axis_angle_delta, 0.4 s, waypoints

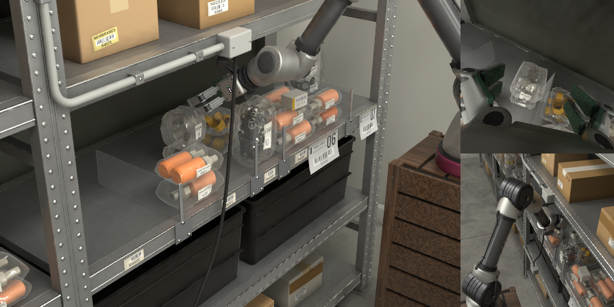R 603 -679 996, 13 -83 -54, -98 -19 5, 112. Camera 1871 468 1692, -69 -57 -45, -64 77 -1

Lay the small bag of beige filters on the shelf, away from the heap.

position: 1.8 -4.3 -6.7; rotation: 0.97 -0.11 -0.22 8.3
